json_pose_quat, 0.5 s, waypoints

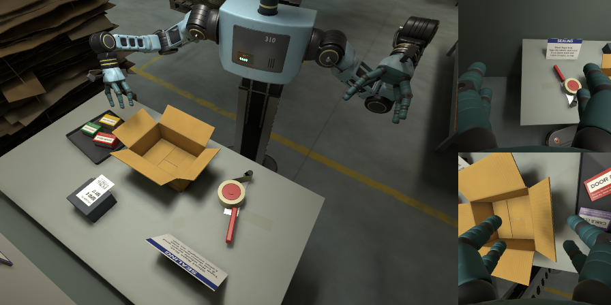R 351 -473 250, 40 31 -86, -31 -84 -44, 77, tips 19 -47 131, 19 47 131, -19 47 131, -19 -47 131. L 351 358 509, 81 -26 -53, -27 -96 6, 112, tips 19 66 131, 19 -66 131, -19 -66 131, -19 66 131. Base. Camera 930 145 914, -59 -17 -79, -32 95 4
{"right": {"position": [0.351, -0.473, 0.250], "rotation": [0.198, -0.944, 0.200, -0.170], "gripper": 0.077, "thumb": [0.019, -0.047, 0.131], "index": [0.019, 0.047, 0.131], "middle": [-0.019, 0.047, 0.131], "ring": [-0.019, -0.047, 0.131]}, "left": {"position": [0.351, 0.358, 0.509], "rotation": [0.091, 0.867, -0.106, 0.478], "gripper": 0.112, "thumb": [0.019, 0.066, 0.131], "index": [0.019, -0.066, 0.131], "middle": [-0.019, -0.066, 0.131], "ring": [-0.019, 0.066, 0.131]}, "base": [0.000, 0.000, 0.000]}

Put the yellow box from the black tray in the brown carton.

{"right": {"position": [0.329, -0.545, 0.218], "rotation": [0.204, -0.820, 0.519, -0.128], "index": [0.019, 0.047, 0.132], "middle": [-0.019, 0.047, 0.132], "ring": [-0.019, -0.047, 0.132]}, "left": {"position": [0.351, 0.358, 0.508], "rotation": [0.091, 0.867, -0.106, 0.479]}}
